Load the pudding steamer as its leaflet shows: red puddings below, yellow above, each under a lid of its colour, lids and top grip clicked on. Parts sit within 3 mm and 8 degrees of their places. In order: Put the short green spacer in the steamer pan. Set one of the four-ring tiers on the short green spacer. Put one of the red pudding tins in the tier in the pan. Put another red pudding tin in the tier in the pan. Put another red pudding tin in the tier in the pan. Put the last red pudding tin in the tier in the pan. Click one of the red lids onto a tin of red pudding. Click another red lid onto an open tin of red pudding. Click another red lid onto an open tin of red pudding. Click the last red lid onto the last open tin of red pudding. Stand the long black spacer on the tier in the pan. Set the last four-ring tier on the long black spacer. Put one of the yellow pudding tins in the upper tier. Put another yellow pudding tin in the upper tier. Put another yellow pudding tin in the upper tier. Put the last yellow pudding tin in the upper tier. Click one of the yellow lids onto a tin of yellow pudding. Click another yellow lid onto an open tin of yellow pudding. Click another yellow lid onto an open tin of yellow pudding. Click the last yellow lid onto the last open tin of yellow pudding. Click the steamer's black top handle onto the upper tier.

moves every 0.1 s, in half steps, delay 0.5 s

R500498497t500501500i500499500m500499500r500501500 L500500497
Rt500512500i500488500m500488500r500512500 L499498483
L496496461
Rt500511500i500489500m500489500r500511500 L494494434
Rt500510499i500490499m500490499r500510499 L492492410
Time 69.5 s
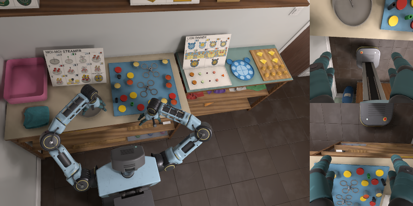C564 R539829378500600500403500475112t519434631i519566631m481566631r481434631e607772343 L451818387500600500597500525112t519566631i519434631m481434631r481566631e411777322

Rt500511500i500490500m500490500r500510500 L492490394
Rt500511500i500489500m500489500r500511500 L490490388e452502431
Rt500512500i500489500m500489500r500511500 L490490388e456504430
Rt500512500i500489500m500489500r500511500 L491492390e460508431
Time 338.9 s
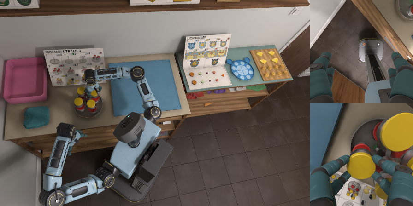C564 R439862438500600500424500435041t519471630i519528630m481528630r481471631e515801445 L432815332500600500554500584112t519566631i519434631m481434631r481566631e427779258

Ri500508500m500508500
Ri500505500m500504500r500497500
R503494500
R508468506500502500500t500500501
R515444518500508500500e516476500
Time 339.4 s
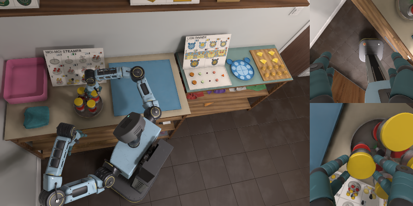C564 R439862438500600500424500435048t519467630i519532631m481532631r481467631e515801445 L432815332500600500554500584112t519566631i519434631m481434631r481566631e427779258

R540440550500518500500e539478509
R564458585500530500500e560488518
R580496608500538500500e573510525
R585528617500542500500e572520523
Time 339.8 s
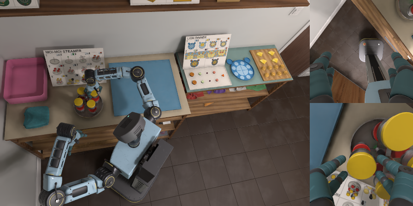C564 R439862439500600500424500435059t518463630i519537631m481537631r481463631e515801445 L432815332500600500554500584112t519566631i519434631m481434631r481566631e427779258

R585552617500542500500e566526520
R584562615502540499500
R583566611502540499500
R583568611502538499500
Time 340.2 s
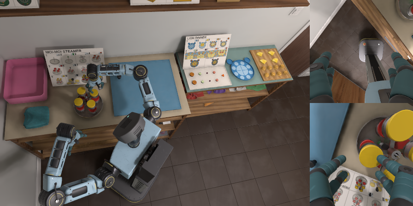C564 R446853448500600500417500445058t518463631i519537631m481537631r481463631e525798448 L432815331500600500554500584112t519566631i519434631m481434631r481566631e427779258

R583568611502540499500
R582566609502538499500
R573558596502534499500
R559546576503528500500e503514503
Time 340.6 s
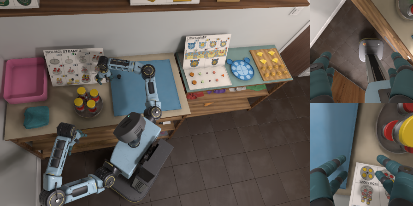C564 R460862469499600499406499467058t518463631i519537631m481537631r481463631e536803451 L432815332500600500554500584112t519566631i519434631m481434631r481566631e427779258

R536528546e498506501
R517510520503508500500
R504500505
hold
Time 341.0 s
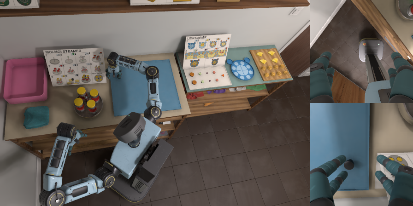C564 R474873488500600499401500489058t518463631i519537631m481537631r481463631e541809452 L432815332500600500554500584112t519566631i519434631m481434631r481566631e427779258

hold
R499526498t500506500i500494500m500494500r500506500
R499550498t500502500i500497500m500497500r500503500
R500564497t500507499i500489499m500489499r500511499
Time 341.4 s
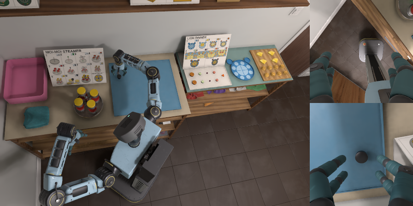C564 R480878496500600499400500499058t518463631i519537631m481537631r481463631e541810452 L432815332500600500554500584112t519566631i519434631m481434631r481566631e427779258

R500558497t500505500i500495500m500495500r500505500
R502544499t500505500i500495500m500495500r500505500
R502530499t500505501i500496501m500496501r500504501
Rt500505499i500492499m500492499r500509499
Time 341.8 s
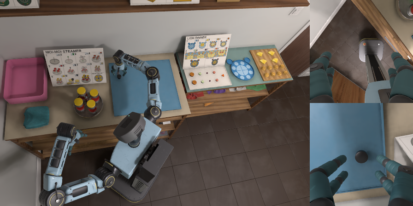C564 R480882496500600500400500499052t518466631i519535631m481534631r481466631e540811452 L432815332500600500554500584112t519566631i519434631m481434631r481566631e427779258

Rt500502500i500497500m500498500r500502500
R500500497
hold
hold
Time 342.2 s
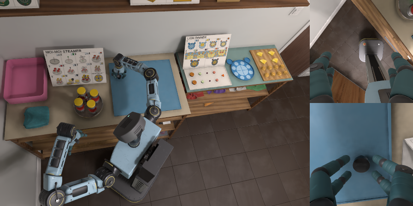C564 R480891497500600500400500500041t518472631i519529631m481528631r481472631e539815452 L432815332500600500554500584112t519566631i519434631m481434631r481566631e427779258

hold
hold
R502498496
hold
R500496497
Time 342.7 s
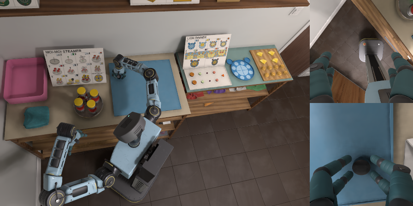C564 R479892497500600500400500499035t518474631i519525631m481526631r481474631e538815452 L432815332500600500554500584112t519566631i519434631m481434631r481566631e427779258

R500496497
hold
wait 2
Rt500512500i500489501m500489501r500511501
hold
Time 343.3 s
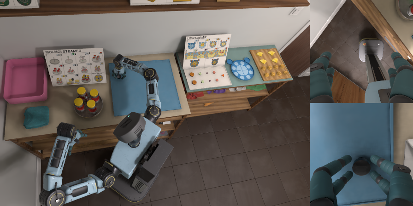C564 R479892496500600500400500499035t518474631i519525631m481526631r481474631e539815452 L432815332500600500554500584112t519566631i519434631m481434631r481566631e427779258

Rt500503500i500498500m500497500r500503500
Rt500506498i500491497m500491497r500509497
Rt500511496i500484494m500484494r500516494
Rt500516494i500477490m500477490r500523490
Rt500515494i500478490m500478490r500522490
Rt500513495m500480491r500520491
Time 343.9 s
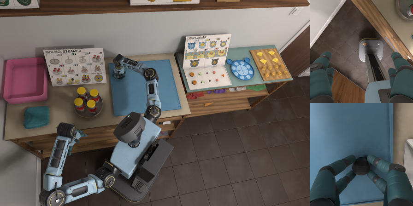C564 R479892496500600500400500499018t518483631i519517632m481518632r481482632e539815452 L432815332500600500554500584112t519566631i519434631m481434631r481566631e427779258

R494486490t499511495i500482492m500483492r500518492
R482464473t499510496i500483493m500484493r500516493
R462450448t499508497i500486494m500486494r500515494
R440450420t499505499i500488495m500488495r500513495e487474498
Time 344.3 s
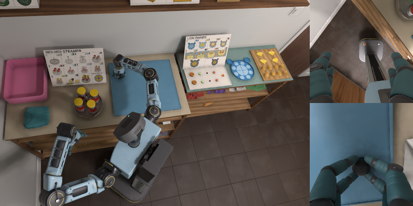C564 R479892496500600500400500499010t519487630i519513630m481513630r481487630e539815452 L432815332500600500554500584112t519566631i519434631m481434631r481566631e427779258

R422458398t499503499i500490496m500490496r500511495e471472496
R416464388t499502499i500494497m500493497r500509496
R418452391t499501499i500496498m500495498r500507497
R428428402t499500500i500498499m500497499r500505498
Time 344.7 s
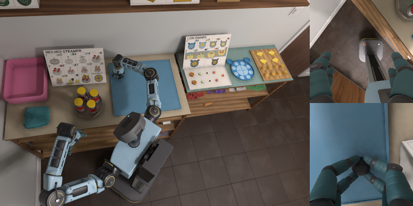C564 R477887493500600500400500499004t519491629i519511629m481512630r481487630e539813452 L432815332500600500554500584112t519566631i519434631m481434631r481566631e427779258

R435402414i500497499
R441388421t499502499i500493498m500493498r500508497e459456485
R444384424t499504499i500492497m500492497r500510497e455452481
R444384424e451450476
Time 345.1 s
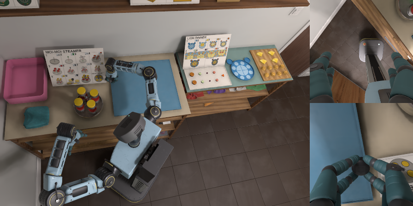C564 R463880475500600500400500500006t519489629i519511629m481513630r481486630e534809452 L432815332500600500554500584112t519566631i519434631m481434631r481566631e427779258

R439396418t499504499r500509497e443458472
R431416409t498503499i500493497m500493498r500508497e432462466
R422448398t498502499i500494498m500495498r500507497e420472460
R417482389i500496499m500496499r500505498e413486456
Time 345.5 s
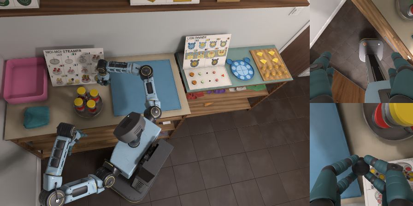C564 R452863461500600500400500500008t520488630i519512630m481513630r481486630e528802449 L432815332500600500554500584112t519566631i519434631m481434631r481566631e427779258

R420504392t498501500m500497499e416496453
R431514409i500496499r500504499
R452512433i500496498
Rm500497499
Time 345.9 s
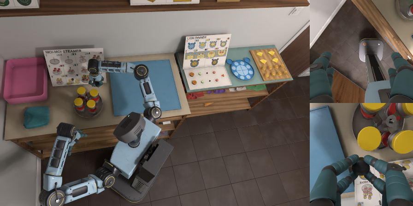C564 R440848446500600500400500499008t520488630i519512630m481513630r481486631e517795444 L432815332500600500554500584112t519566631i519434631m481434631r481566631e427779258

R494502487t499500500i500498499m500498500r500503499
Rm500499500r500502499
Ri500499500
Rm500500499
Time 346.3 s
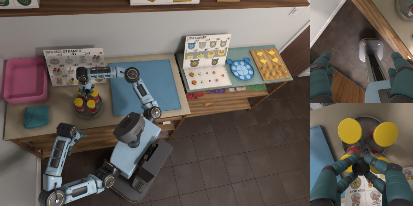C564 R428849430501600500400501499009t520487630i519513630m481513630r481485631e504794436 L432815331500600500554500584112t519566631i519434631m481434631r481566631e427779258

Rt498500500r500501500
hold
R504500502i500497499m500498500r500502500
Rt499502499i500496498m500497499r500504498
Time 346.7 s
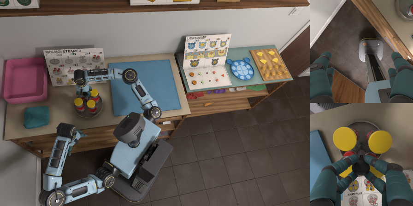C564 R427849428500600500400500499010t520487630i519513630m481514631r481485631e503795436 L432815332500600500554500584112t519566631i519434631m481434631r481566631e427779258

Ri500495498m500496499
Ri500496498
Rt499503499i500495498m500496499r500505499
Rt499504498i500493497m500493498r500507498
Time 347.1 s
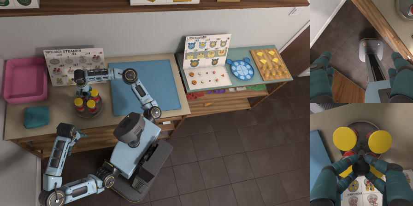C564 R427849428500600500400500499011t519487631i519514631m481514630r481485631e503795436 L432815332500600500554500584112t519566631i519434631m481434631r481566631e427779258

R502500499t499505498i500491497m500492497r500509497
R502504499
R502510499
R502512499
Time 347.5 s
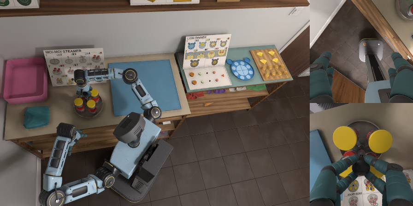C564 R427849428500600500400500499010t519487630i519513630m481514630r481485630e503795436 L432815332500600500554500584112t519566631i519434631m481434631r481566631e427779258

R502512499
R503516500
R503522500
R503524500
